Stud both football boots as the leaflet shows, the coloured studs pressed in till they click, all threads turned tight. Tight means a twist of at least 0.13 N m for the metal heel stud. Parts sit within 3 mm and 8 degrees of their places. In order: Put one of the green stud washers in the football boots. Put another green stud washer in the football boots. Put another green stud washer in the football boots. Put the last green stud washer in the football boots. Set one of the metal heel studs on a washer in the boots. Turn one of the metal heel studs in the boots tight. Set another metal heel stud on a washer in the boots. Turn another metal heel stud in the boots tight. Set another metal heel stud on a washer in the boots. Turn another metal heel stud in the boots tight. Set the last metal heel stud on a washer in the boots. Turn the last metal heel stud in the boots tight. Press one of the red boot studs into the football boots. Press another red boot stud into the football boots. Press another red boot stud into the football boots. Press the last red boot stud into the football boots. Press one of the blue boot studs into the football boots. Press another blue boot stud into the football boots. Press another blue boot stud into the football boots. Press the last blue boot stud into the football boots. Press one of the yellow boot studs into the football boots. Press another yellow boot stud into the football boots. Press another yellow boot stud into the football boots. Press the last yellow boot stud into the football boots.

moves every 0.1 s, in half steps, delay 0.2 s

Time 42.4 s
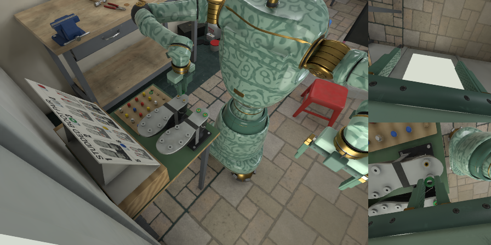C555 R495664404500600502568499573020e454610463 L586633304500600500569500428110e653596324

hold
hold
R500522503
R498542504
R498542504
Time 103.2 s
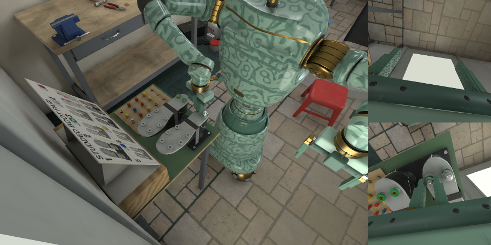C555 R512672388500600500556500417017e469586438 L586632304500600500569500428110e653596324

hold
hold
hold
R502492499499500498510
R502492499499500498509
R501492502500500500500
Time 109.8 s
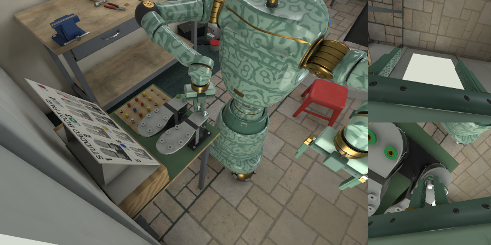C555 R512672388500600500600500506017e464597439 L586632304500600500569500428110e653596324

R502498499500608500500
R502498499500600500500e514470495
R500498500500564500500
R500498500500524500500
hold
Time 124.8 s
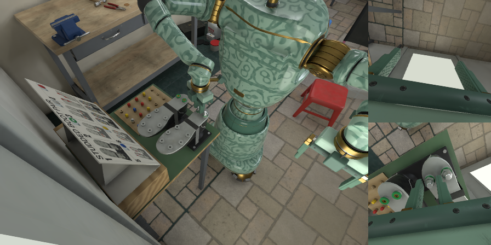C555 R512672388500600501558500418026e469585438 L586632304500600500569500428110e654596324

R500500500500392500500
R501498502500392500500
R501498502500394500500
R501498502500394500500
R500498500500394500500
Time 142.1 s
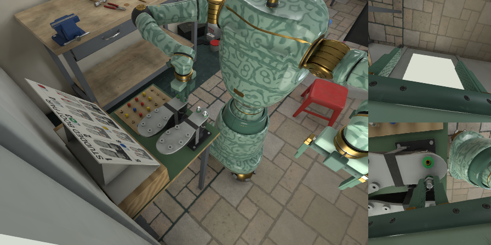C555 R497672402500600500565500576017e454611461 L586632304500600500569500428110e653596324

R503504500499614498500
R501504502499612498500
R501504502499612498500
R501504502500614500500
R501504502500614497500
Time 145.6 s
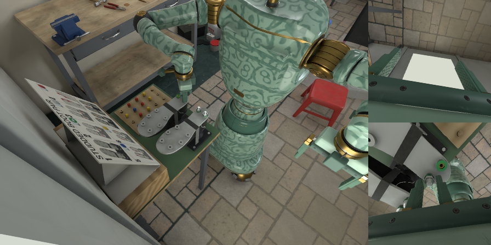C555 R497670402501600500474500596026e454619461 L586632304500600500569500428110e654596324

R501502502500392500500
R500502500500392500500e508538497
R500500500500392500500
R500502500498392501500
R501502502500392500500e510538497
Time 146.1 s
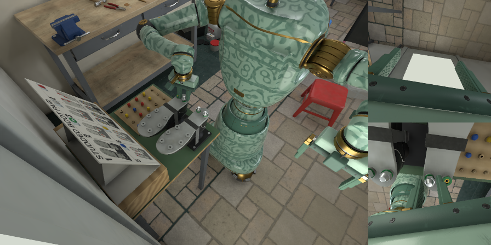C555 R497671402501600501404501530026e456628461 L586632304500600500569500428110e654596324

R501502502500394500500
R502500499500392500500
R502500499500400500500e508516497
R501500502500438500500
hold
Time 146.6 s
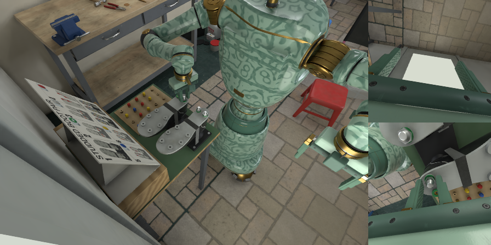C555 R497671402501600500424501435026e459638460 L586632304500600500569500428110e654596324

hold
R500500500500500500474
hold
hold
hold
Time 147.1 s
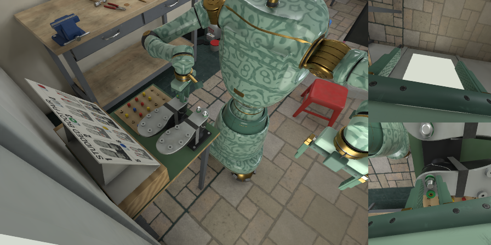C555 R497671402501600500445501416020e459639460 L586633304500600500569500428110e654596324

R501500502500508500500
R501500502500546500500
R501500502500586500500
R501500502500604500500
R501500502500608500500e490468503
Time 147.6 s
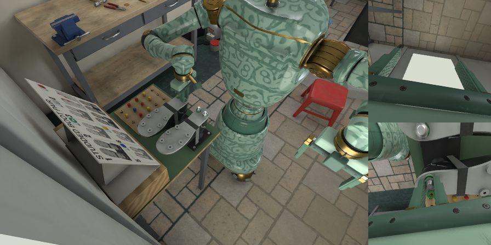C555 R497671402501600500434501425017e459637460 L586632304500600500569500428110e654596324

R502500503500608500500
R502500503500610500500
R502500503502608499500
R502500503502608499500
R502500503500608500500e496472501
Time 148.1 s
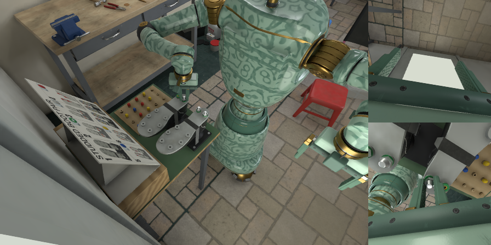C555 R497671402500600500401501514017e456628461 L586633304500600500569500428110e653596324

R502500503502608499500
R504500502502608499500
R504500502500608500500
R504500502500608500500
R504500502499608498500
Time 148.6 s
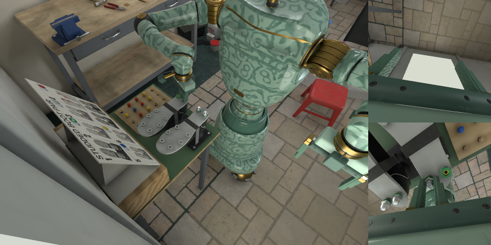C555 R496672402500600500459500591017e455619461 L586632304500600500569500428110e653596324

R504500502499608498500
R503500500500608497500e500476497
R503500500500608497500
R503500500500608500500
R503500500500608500500
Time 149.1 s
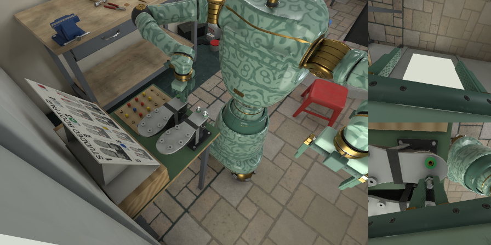C555 R496672402500600500555500583017e454611461 L586632304500600500569500428110e653596324

R503500500500608500500
R502500499499608498500
R502500499499606498500
R502498499500608500500e503474498
R502498499500608500500
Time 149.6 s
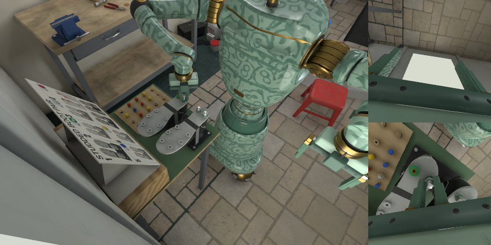C555 R497672402500600501600500498017e455603460 L586632304500600500569500428110e653596324

R502498499500606500500
R500498500500602500500
R500498500500564500500
hold
hold
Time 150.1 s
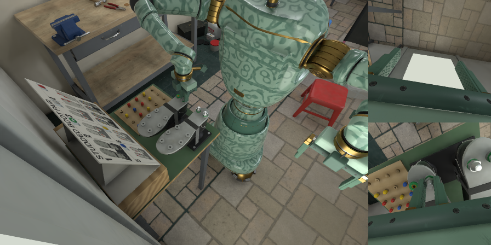C555 R497672402500600501553500415017e457595459 L586632304500600500569500428110e654596324

hold
R500498500500500500510
R500498500500500500509
hold
hold
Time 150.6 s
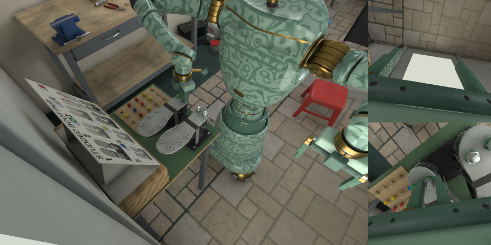C555 R497672402500600501545501410027e457594459 L586632304500600500569500428110e654596324

R501500502500476500500
R501500502500434500500
R500498500500404500500
R500498500500394500500
R501498502500392500500
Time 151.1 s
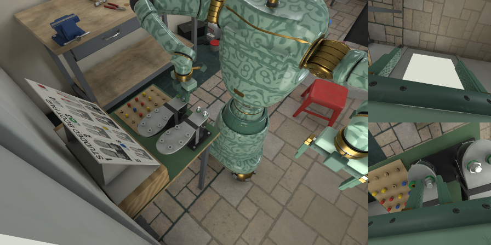C555 R497672402500600501571500429026e456596459 L586632304500600500569500428110e654596324

R501498502500392500500e492538509
R501498502500392500500
R500500500500392500500
R500498500500392500500
R501498502500394500500
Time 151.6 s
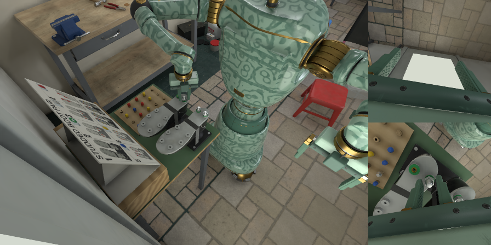C555 R497671402501600501597499522026e455605461 L586632304500600500569500428110e654596324

R501498502498394501500
R500498500498390501500
R500498500500392500500
R501500502501392502500
R501500502500394500500e502534499
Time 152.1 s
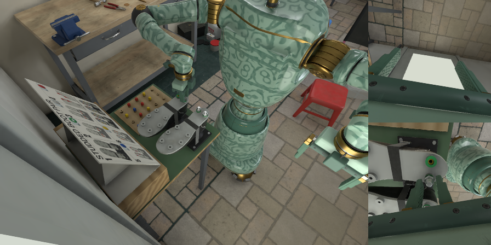C555 R497671402501600500533500594026e454612461 L586632304500600500569500428110e654596324

R500500500500392500500
R498502501498392501500
R501502502498394501500
R501502502500392500500
R501500502500392500500e508538497
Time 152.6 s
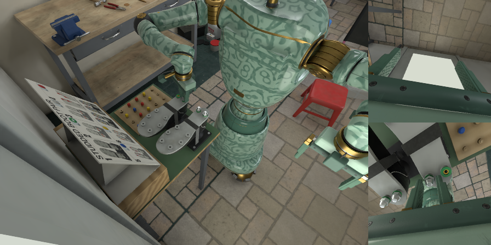C555 R497671402501600500438500579026e455620461 L586632304500600500569500428110e653596324

R500500500500392500500
R500502500500394500500
R503502500500392500500
R503502500500394500500e512538496
R501502502500392500500
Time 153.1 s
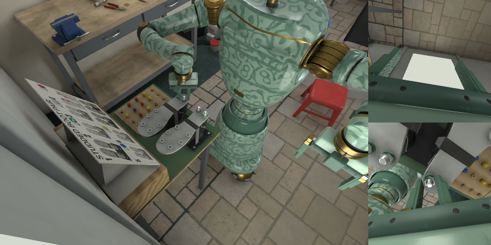C555 R497671402501600500401501490026e456630461 L586632304500600500569500428110e653596324

R498502501498392501500
R500500500498418501500
R500500500500460500500
hold
hold
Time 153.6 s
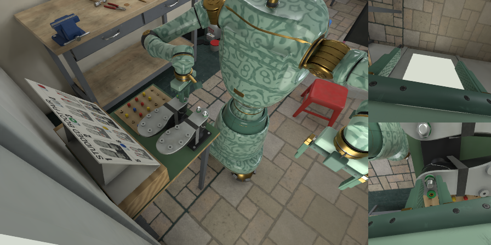C555 R497672402501600500444500417026e459638461 L586632304500600500569500428110e653596324

R501498502500500500474
hold
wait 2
R500500500
hold
R501500502500524500500
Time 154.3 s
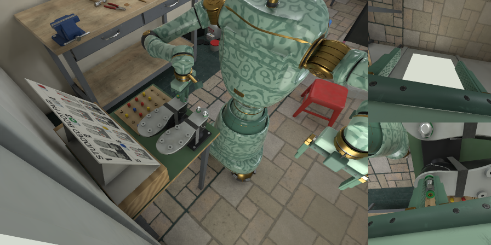C555 R497671402501600500445501416017e459639460 L586633304500600500569500428110e654596324

R501500502500568500500e494482502
R501500502500598500500
R501500502500606500500
R501500502500610500500
R501500502502610499500e491470502
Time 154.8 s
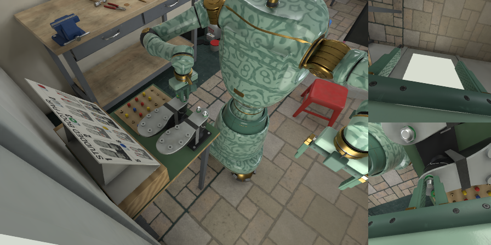C555 R497672402501600500416501446017e458635461 L586632304500600500569500428110e653596324

R502500503502608499500
R502500503500606500500
R502500503500606500500
R502500503502608499500
R502500503502608499500
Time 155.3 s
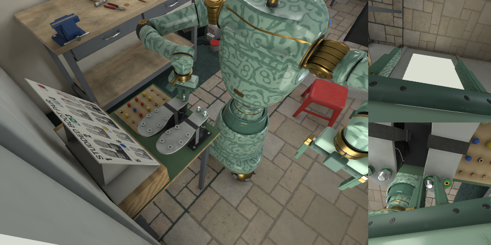C555 R497672402500600500409500542017e455626461 L586633304500600500569500428110e653596324

R504500502502610499500e497474500
R503500500500608500500
R503500500500608500500
R503500500500610500500
R503500500499608498500
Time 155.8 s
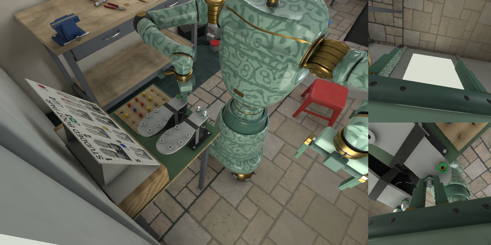C555 R496672402500600500487500599017e454618461 L586632304500600500569500428110e653596324

R503500500499608498500
R503500500499608498500
R503500500500608500500
R503500500500606500500
R503500500499606498500e502478499
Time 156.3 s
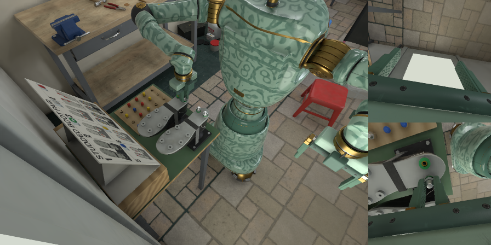C555 R496672402500600500578500563017e454609461 L586632304500600500569500428110e654596324

R503500500499608498500
R503500500500608500500
R503500500500608500500
R500500500499608498500
R501500502499608498500
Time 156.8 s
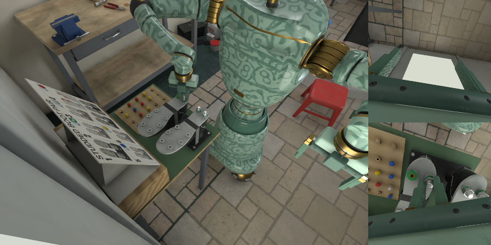C555 R497672402500600501595500468017e455601460 L586632304500600500569500428110e654596324

R501500502500584500500
R501500502500540500500
hold
hold
R501500502500500500510
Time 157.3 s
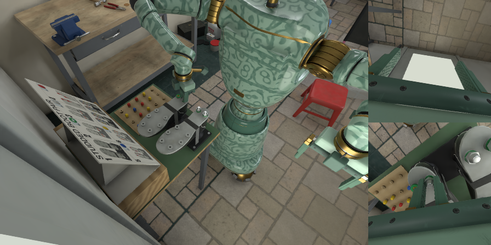C555 R497672402500600501545500411017e457594459 L586633304500600500569500428110e654596324

R501500502500500500509
hold
R500498500
R500498500500492500500
R500498500500456500500
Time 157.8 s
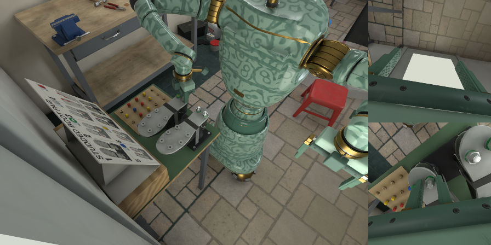C555 R497672402500600501544500410026e457594459 L586632304500600500569500428110e653596324

R500498500500414500500
R500498500500394500500e492536506
R500498500500394500500
R501498502500392500500
R501498502500392500500
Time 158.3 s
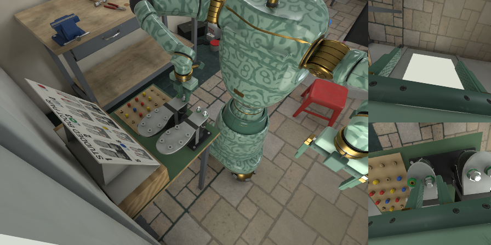C555 R497672402501600501583500445026e456599460 L586632304500600500569500428110e653596324

R500498500500392500500
R500498500500392500500
R501498502500394500500
R501498502498394501500
R500498500498392501500e500534500
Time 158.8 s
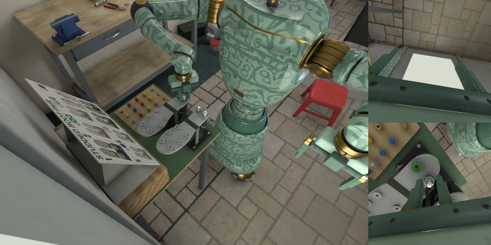C555 R497671402501600501591499542026e454607461 L586632304500600500569500428110e654596324

R500498500500392500500
R501500502500392500500
R501500502500392500500
R501500502498392501500
R500502500498392501500e504536499
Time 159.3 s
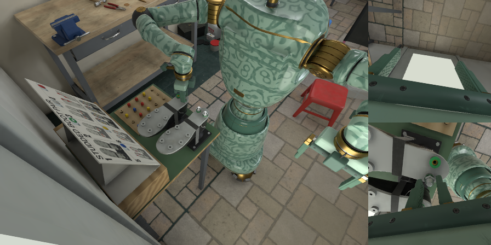C555 R497671402501600500514499599026e454615461 L586632304500600500569500428110e654596324

R500502500501392502500
R501502502501390502500
R501502502500392500500
R501502502499392498500e507542502
R500500500500392500500
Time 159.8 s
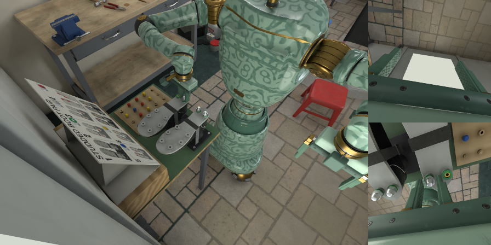C555 R497671402500600501424500565026e455623461 L586632304500600500569500428110e654596324

R500500500500392500500
R500502500500394500500
R501502502500392500500e510540497
R501502502500392500500
R501502502500400500500
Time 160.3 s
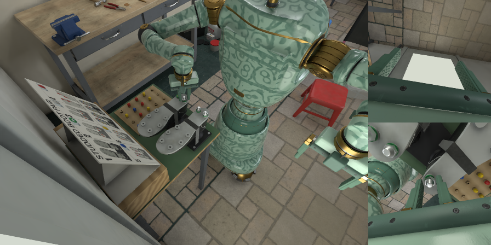C555 R497671402501600501405501470026e457632461 L586632304500600500569500428110e654596324

R500500500500436500500
hold
hold
R501500502498500501474
hold
